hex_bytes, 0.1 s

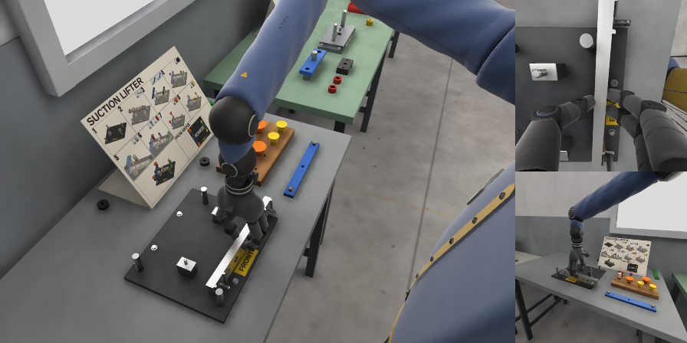R -37 800 575, 1 100 0, 89 -1 -46, 15, tips 0 -20 176, 15 17 177, -15 17 177. Base. Camera 856, 0 71 71, 100 0 0

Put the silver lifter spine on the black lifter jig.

8017FD7ED800800800FF1800800800800800800800800800800800800
